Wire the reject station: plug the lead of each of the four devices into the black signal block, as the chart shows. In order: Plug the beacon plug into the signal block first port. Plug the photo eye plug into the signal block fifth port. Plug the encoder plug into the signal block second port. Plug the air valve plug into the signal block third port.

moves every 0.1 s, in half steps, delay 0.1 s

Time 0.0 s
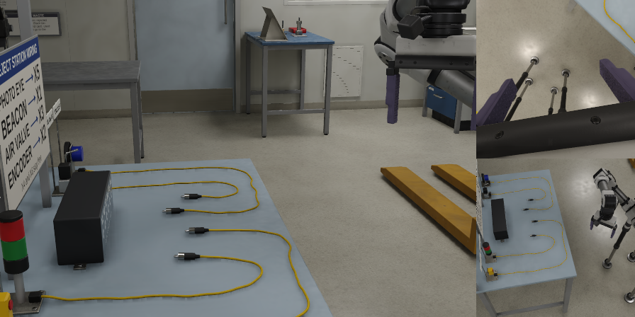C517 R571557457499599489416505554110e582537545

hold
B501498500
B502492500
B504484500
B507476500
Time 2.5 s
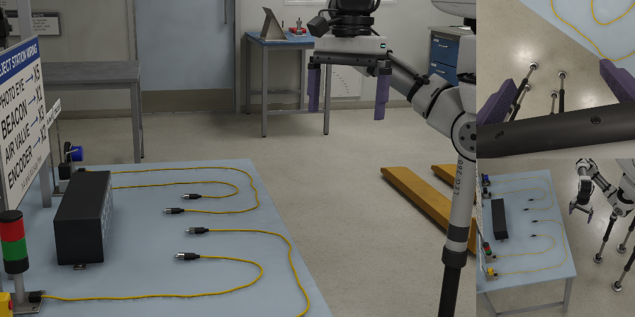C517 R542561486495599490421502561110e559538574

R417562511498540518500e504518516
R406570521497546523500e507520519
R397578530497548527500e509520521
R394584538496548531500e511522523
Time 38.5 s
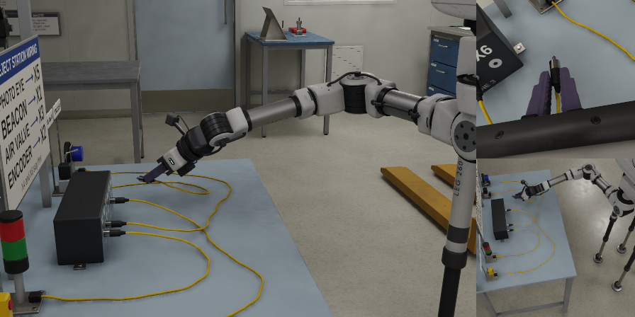C517 R442625589423560523528500596013e573572596

R504498395500464498500
R506500394498466498500
R506496392498468500500e489486491
R504496397500472500500e480488487
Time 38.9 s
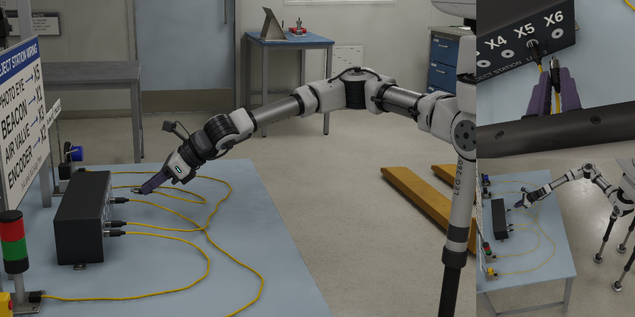C517 R443624563421561500500500600013e571568595

R498502407500480500500e471498482
R488508423500488500500
R479512446
R473512465
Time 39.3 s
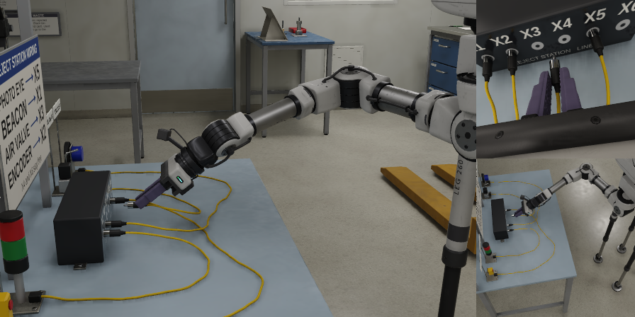C517 R441625544421561490487500599013e565569591

R475512481
R481510494
hold
R498502500
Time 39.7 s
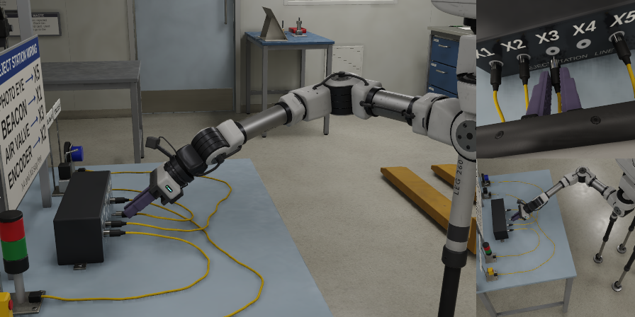C517 R437627541421561490487500599013e561571588

R500500500
hold
hold
R498500500500498498500
R496500499500496498500
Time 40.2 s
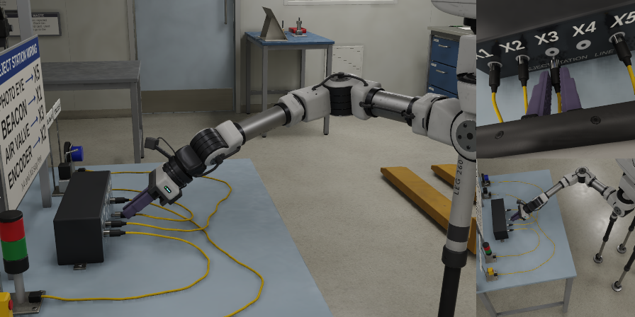C517 R436627541422561489486500599013e561571588

R494498499500494498500
R494500499500496498500
R492500499500498498500
R490500499
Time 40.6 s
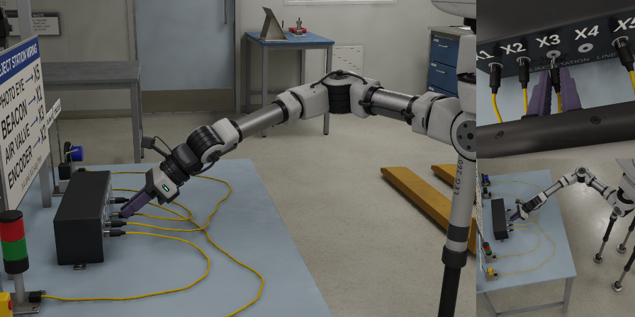C517 R435627540423562487483500599013e560570587

R490500499
R490500497
R486500498
R484500498
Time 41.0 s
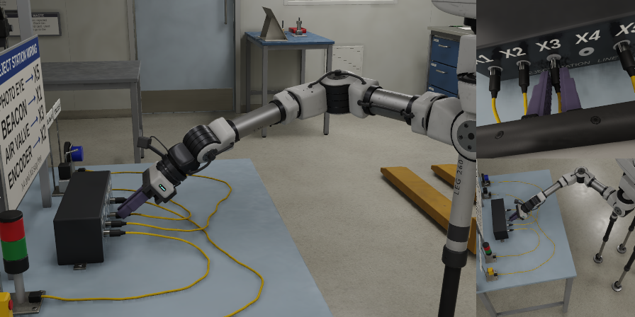C517 R434627540424563487483500599012e558570585

R482502498
R481502496
hold
R490500497
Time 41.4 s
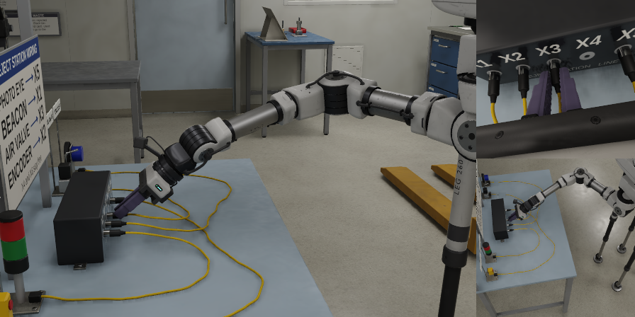C517 R432627540424564487484500599012e557570584

hold
hold
R496500499e498496498
R504500499
hold
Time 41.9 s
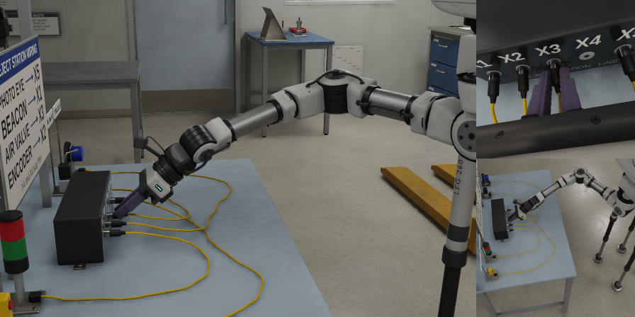C517 R432627540423563487484500599012e557569584

hold
hold
R504498499500500500521
hold
hold
